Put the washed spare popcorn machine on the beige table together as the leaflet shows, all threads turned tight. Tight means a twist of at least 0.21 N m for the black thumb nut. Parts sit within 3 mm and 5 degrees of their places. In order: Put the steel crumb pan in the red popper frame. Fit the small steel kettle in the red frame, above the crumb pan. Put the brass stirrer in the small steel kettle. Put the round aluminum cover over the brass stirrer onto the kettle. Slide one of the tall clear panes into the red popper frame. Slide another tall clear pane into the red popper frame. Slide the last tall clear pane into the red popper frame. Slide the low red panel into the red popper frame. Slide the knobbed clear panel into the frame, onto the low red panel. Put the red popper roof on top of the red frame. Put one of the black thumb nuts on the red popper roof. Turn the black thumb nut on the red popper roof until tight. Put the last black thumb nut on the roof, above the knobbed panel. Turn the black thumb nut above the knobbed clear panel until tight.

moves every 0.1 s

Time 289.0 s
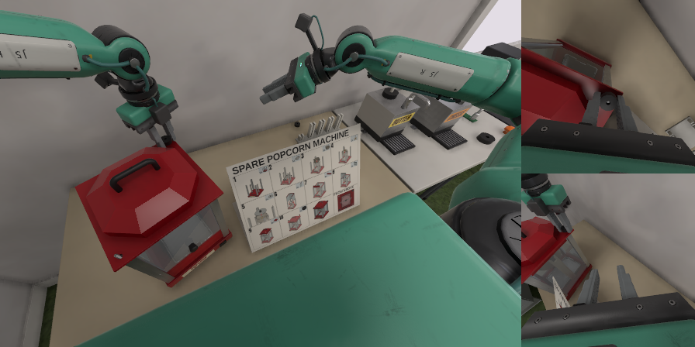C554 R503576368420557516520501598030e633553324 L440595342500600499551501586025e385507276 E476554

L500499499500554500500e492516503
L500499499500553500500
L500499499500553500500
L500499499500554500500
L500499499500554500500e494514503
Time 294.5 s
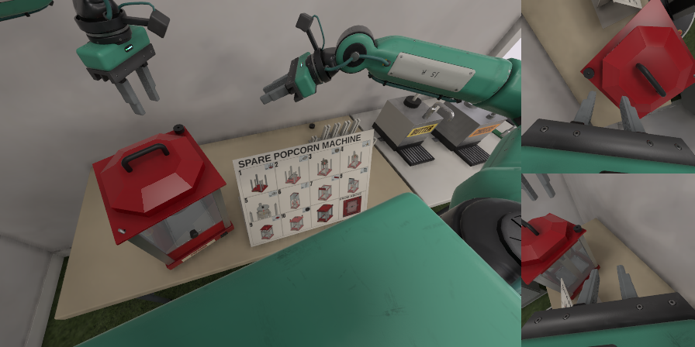C554 R503576367420557516520501598030e633553324 L441567342500600499471499404040e378514274 E476554

B474464571
B474463572
B475465568
B478469561
B481474551
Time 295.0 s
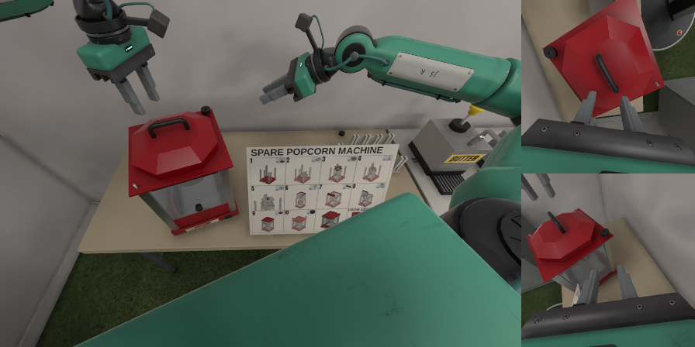C554 R503576368420557516520501598030e632553327 L440567342500600499471499404040e378514271 E476554

B485480540
B491488525
hold
hold
hold
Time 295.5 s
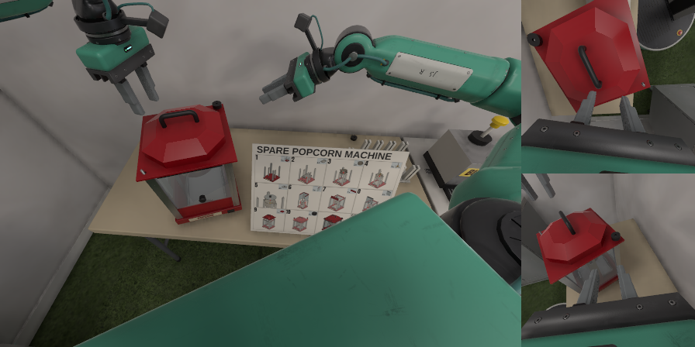C554 R503576368420558516520501598030e632553325 L440567342500600499471499404040e377514274 E476554

hold
hold
hold
hold
hold
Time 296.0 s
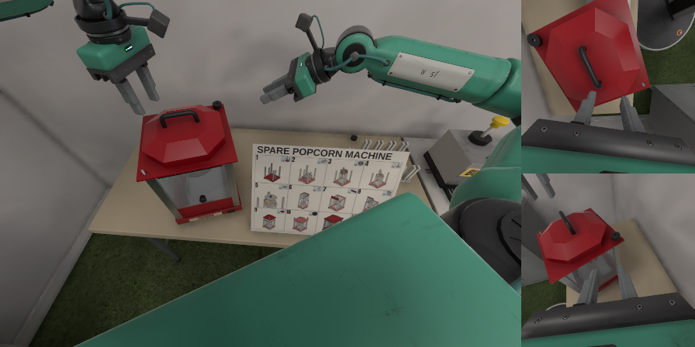C554 R503576368420557516520501598030e633553324 L440567342500600499471499404040e377514274 E476554

hold
hold
R509506502500495496500 L495502492499495497500
R519514506499491492500 L489506485499490494500
R525520508499488490500 L483509480499487492500
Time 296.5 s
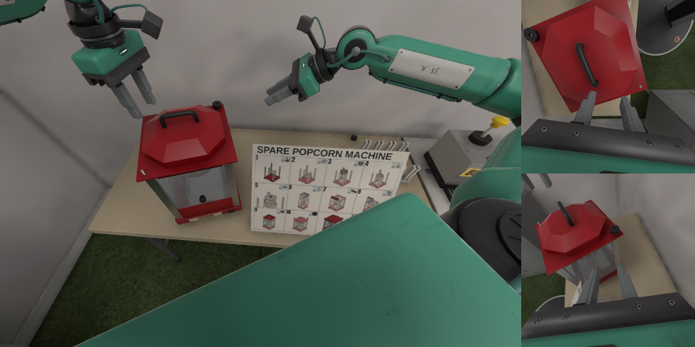C554 R506578369421561512515500599030e633553324 L439568340503600498476499403040e373516271 E476554

R528522508499486489520 L482510478499485491500
R531523510500485488500 L482510478499484491500
R532523511501486488500 L482510478499484491500
R532524511501486488500 L482510479500484490500
R531523511502485488500 L482510479500485490500e476514466
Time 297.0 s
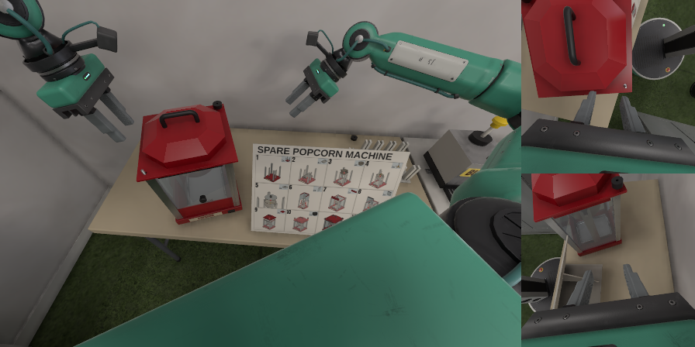C554 R522591375435576493490500600050e633555324 L430574330520598500504499400040e359523255 E476554

R531522511503485488500 L481510479501484490500
R532522511503486488500 L481509479502484491500
R532523512504486488500e493500508 L481510479502484491500
R532523513505486488500e493499508 L482510480503485491500
R532522513505486488500e494501506 L481510480504484491500
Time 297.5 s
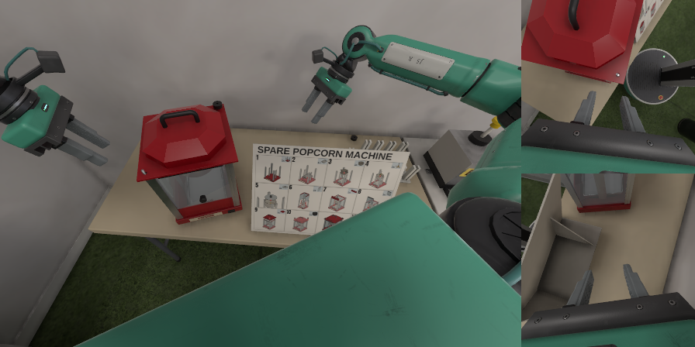C554 R542605382459589482461500592050e631555327 L420580318536592513536499407040e348532234 E476554

R532522513505486489500e495501506 L480510480504484491500
R532522513506485489500 L481509480504484492500
R533522514507485489500 L481509481504484492500
R532522514508486490500 L481509482505485492500
R532521514508486491500 L480510481506485493500
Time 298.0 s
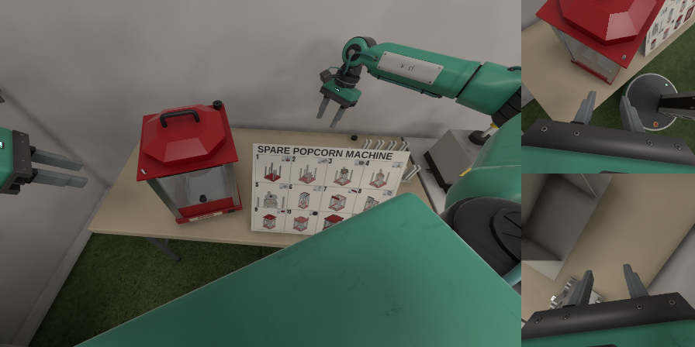C554 R559617390482597485437500578050e630556328 L410585308544584533562499421040e343542208 E476554

R532521515508486491500 L479509481507484493500
R532521515509486491500 L480509481507484494500
R532522516510485492500 L480509481507484494500
R531521516510485493500 L479509481507485494500
R531521516510486493500 L478510481508485495500
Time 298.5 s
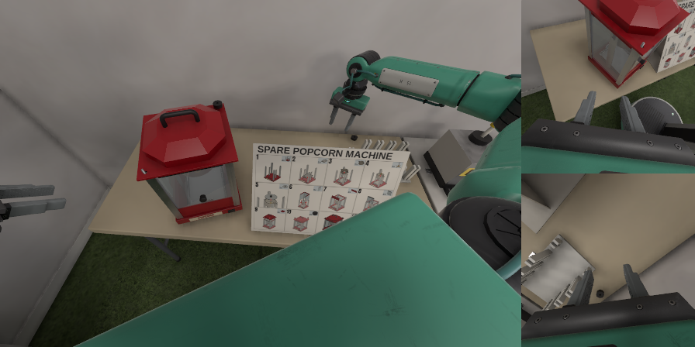C554 R577629399499600498418500558050e631558327 L398590299540573556582499443040e347551180 E476554

R531520516510486493500 L478509481508484495500
R531521516511486494500 L479509480508484496500
R530520516511486495500 L479508481508485497500
R530520516511485496500 L481507483508486497500
R529520517512485496500 L484506486506489498500e517507471
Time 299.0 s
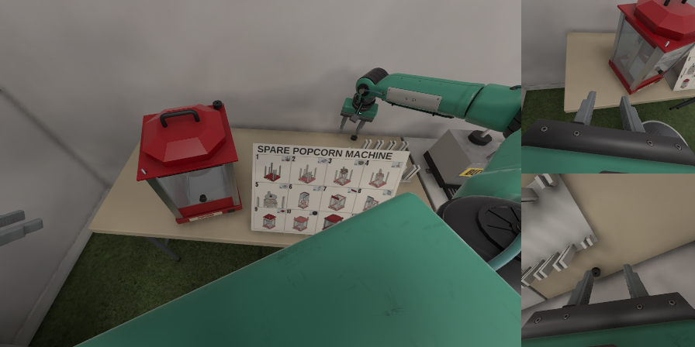C554 R593641409507598518406500534050e635560323 L387595290526560575595499468040e357557157 E476554

R529520517512486497500 L491503492504494499500e510507486
R528520516512486497500
R526518515511487498500
R521514512509490499500 L500500499
R512507506505494500500
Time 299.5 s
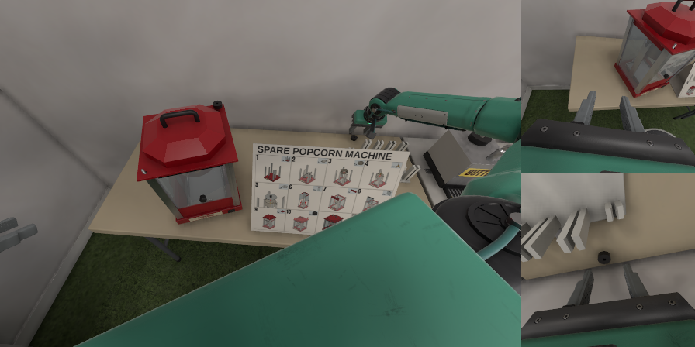C554 R606651416505593538401501512050e637561319 L385596288522557579596499473040e360559153 E476554

R504501501502498500500
hold
hold
hold
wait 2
L500500500500499500500
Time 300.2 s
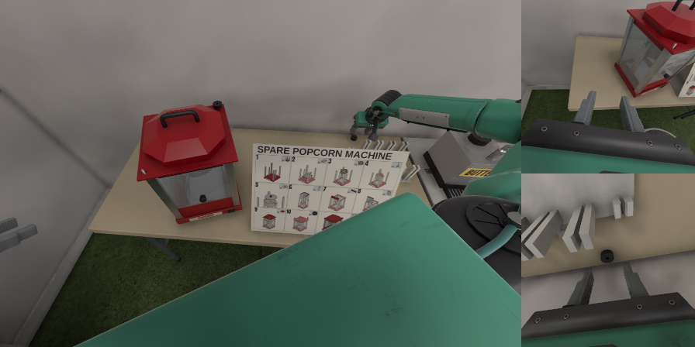C554 R608652418504591541400500508050e638561318 L385596288522557579596499473040e360559153 E476554

hold
L500500499500500500500
L500499499
hold
R500504501
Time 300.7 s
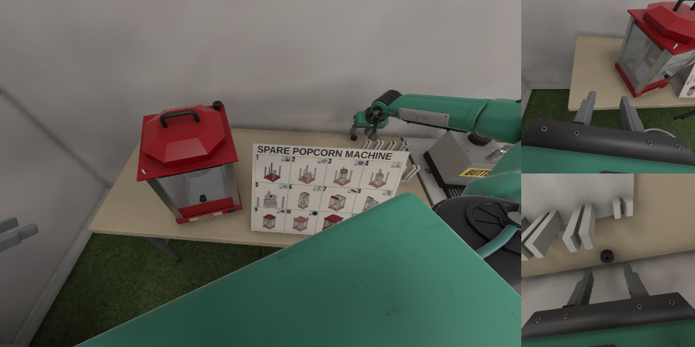C554 R608652418504591541400500508050e638561318 L385596288522558579596499474040e360559153 E476554

R500513505
R501518507
R501518506e491506511
R501516503e492503509
R501514501
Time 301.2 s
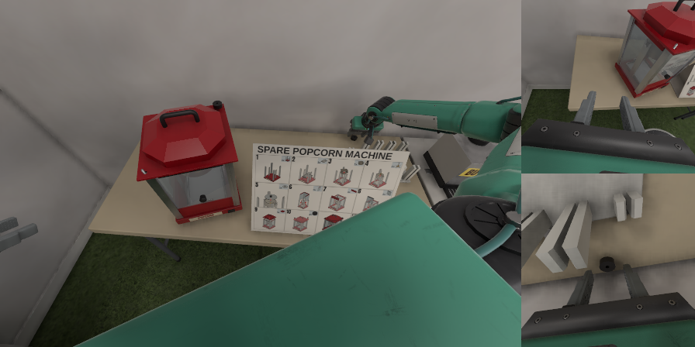C554 R608661421504591540400500509050e634564323 L385597288522558579596499474040e360559153 E476554

R500511499
R500507499
R499502500
R500500500
hold
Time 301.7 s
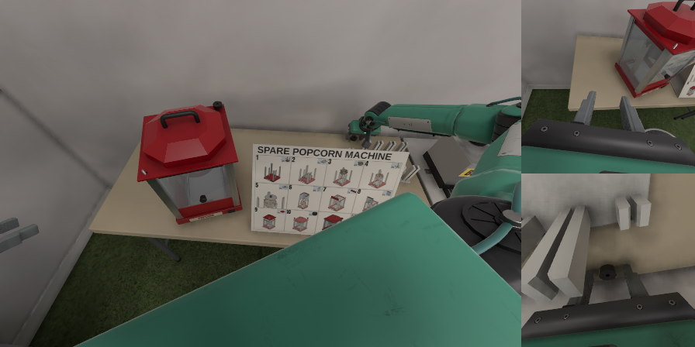C554 R609665421504591541400500508050e632566324 L385597288522558579596499474040e360559153 E476554

hold
R500499499500500500460
R500499499500500500460
R500499499500500500460
R500498499501500500474
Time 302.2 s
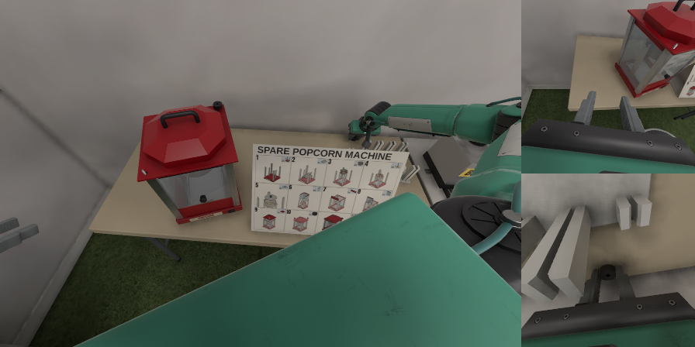C554 R609665421504591541400500508025e632566324 L385597288522558579596499474040e360559153 E476554

hold
R500499499
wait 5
R500498499
hold
R500498499
hold
hold
R493485495500499500500
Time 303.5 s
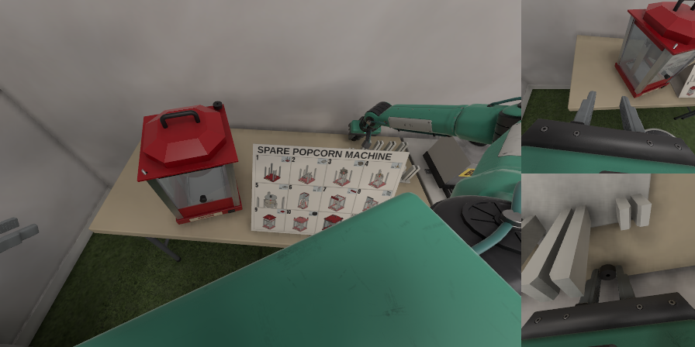C554 R609665421504591541400500508025e633566324 L385597288522558579596499474040e360559153 E476554

R484472490500498500500
R474465484500497500500
R466466480500495500500
R463466479500494500500
R462467478499495500500
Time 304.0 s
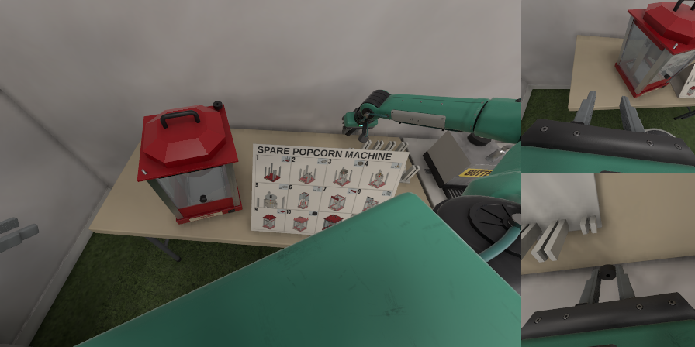C554 R594649413501591541400501501025e638560318 L385597288522558579596499474040e360559153 E476554

R462466479499495500500
R462466478500495500500
R463467478500494501500
R463467478500494501500
R462466479500495500500
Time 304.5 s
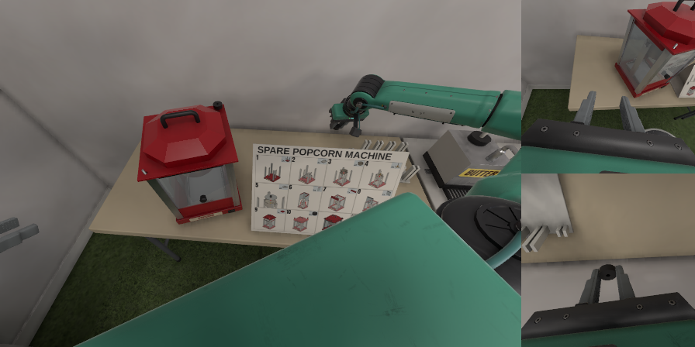C554 R574631401497591541400500491025e640558316 L385597288522558579596499474040e360559153 E476554

R462467478499495500500
R462467478499494500500
R463468478500495500500
R461471477500495500500e490495515
R458474476500494500500e486495519
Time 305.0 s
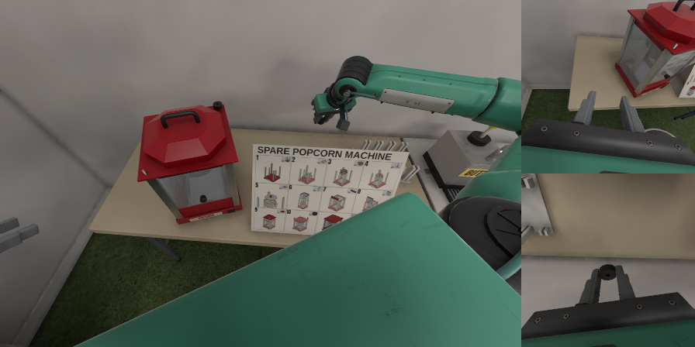C554 R550613389493591540402501481025e636557321 L385597288522558579596499474040e360559153 E476554

R457476476500493500500e483497521
R457479475499494501500e482497522
R456479474500494501500
R457479474500494500500
R457479474500494500500
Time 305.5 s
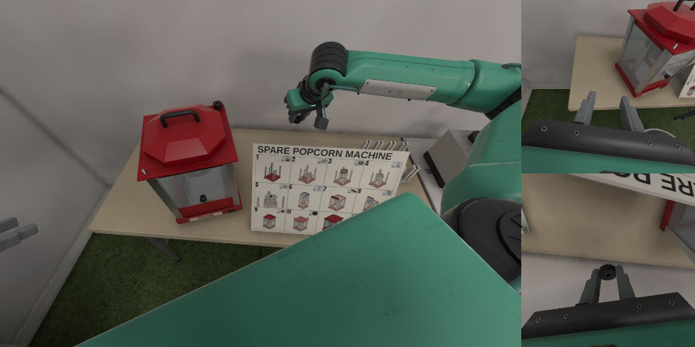C554 R527601375488591539405500470025e625554333 L385596288522558579596499474040e360559153 E476554

R456478475500493500500
R456478475500493500500e466489527
R457478475499494500500
R457478474499494501500
R457479474500494501500
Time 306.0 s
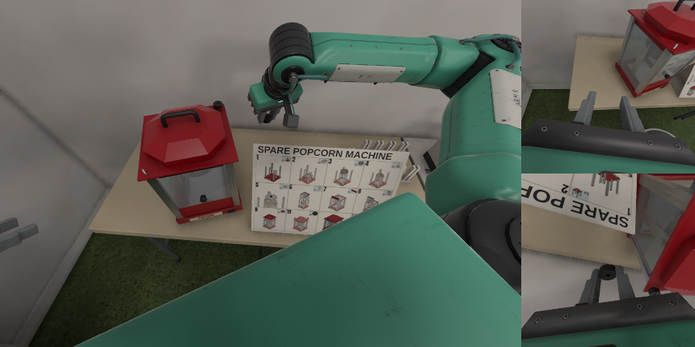C554 R503589362483591537409500459025e606549347 L385597288522558579596499474040e360559153 E476554

R457479474500494500500
R457479475500494500500
R457480474500493500500
R457481474500493501500e451483512
R456484474500494501500
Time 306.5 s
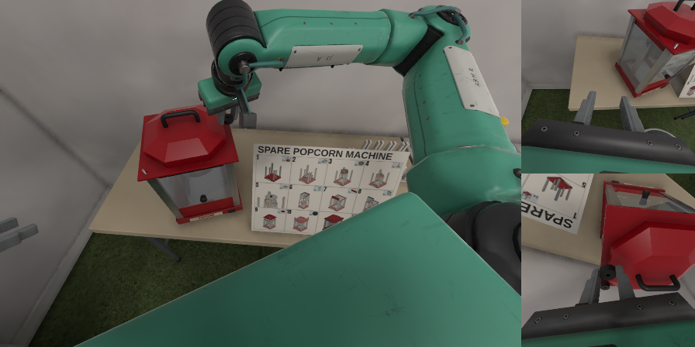C554 R479579348479591535414500448025e580541357 L385597288522558579596499474040e360559153 E476554

R455488473500494500500
R455493473500493500500
R455497473500493501500
R454499472500493501500
R455500472500493501500
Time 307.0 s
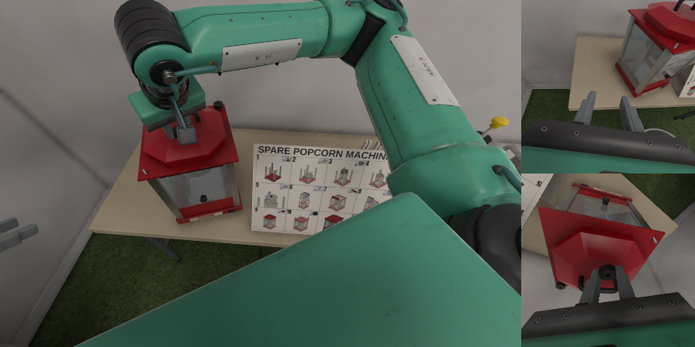C554 R453577334475592532421500438025e551537359 L385597288522558579596499474040e360559153 E476554

R455504473500493501500
R457509474500494501500
R464512478500495500500
R473511483500496500500
R485507489500497501500
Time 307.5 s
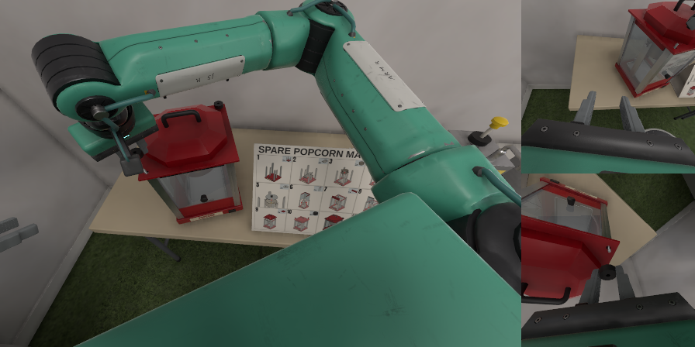C554 R434582322472592529428500431025e529538355 L385597288522557579596499474040e361559153 E476554

R495503495
R500500498
hold
hold
hold
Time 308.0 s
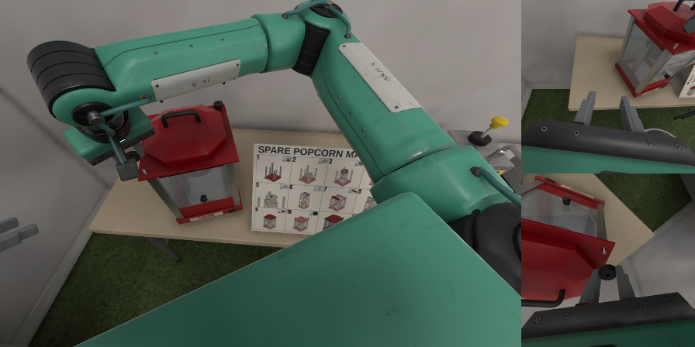C554 R433582322472591529428500431025e527539355 L385597288522557579596499474040e360559153 E476554

hold
R502499500
R503499500
R503499500
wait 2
R502500499
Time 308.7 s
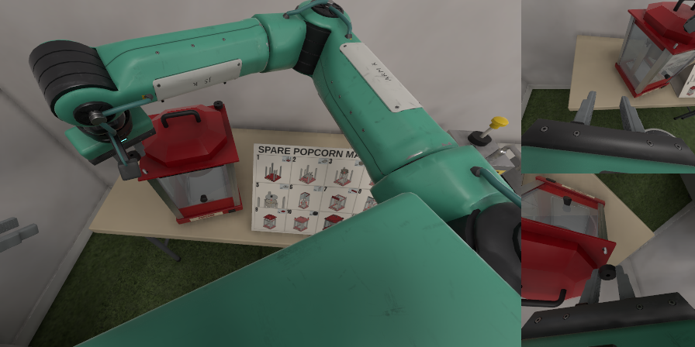C554 R433582322472591529428500431025e527539355 L385597288522557579596499474040e360559153 E476554

R502502499
R502504500
R502504500
R502504499
R502505499
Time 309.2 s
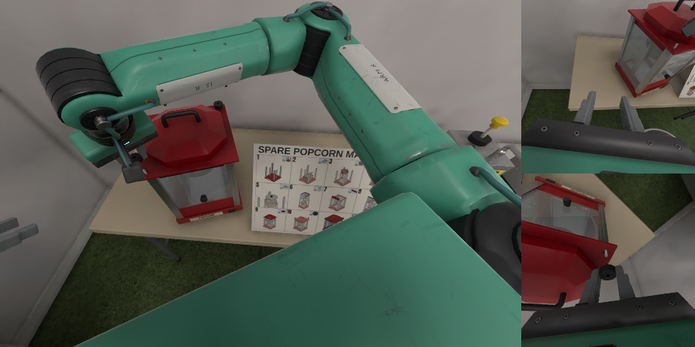C554 R433584322471591529428500431025e527540355 L385597288522557579596499474040e360559153 E476554

R502505499
R502505499
R502505499
R502504500
R502504500
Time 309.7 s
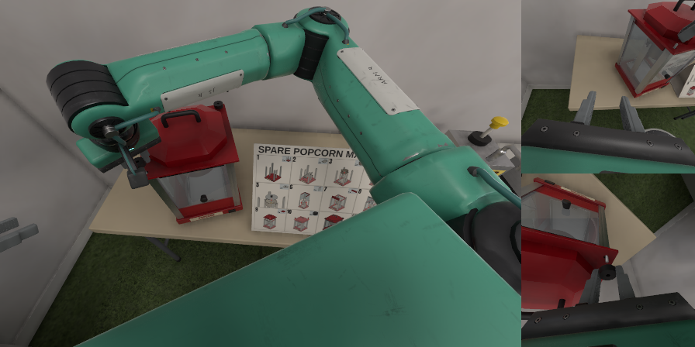C554 R434587322472591529428500431025e527541355 L385597288522557579596499474040e360559153 E476554

R501505499
R501505499
R502504499
R502504499
R502505500
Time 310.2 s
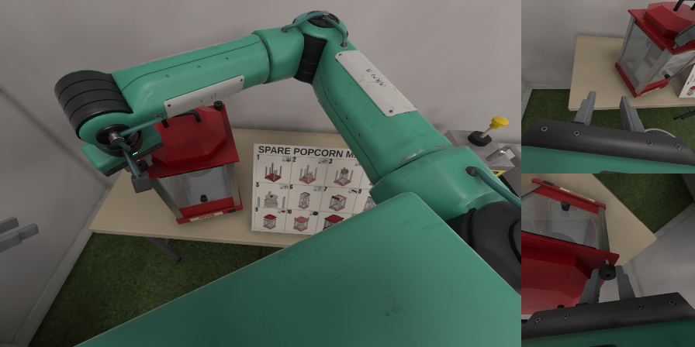C554 R434591322472591529428500431025e527543355 L385597288522557579596499474040e361559153 E476554

R501505500
R502506499
R502504499
R502502499
R502501499
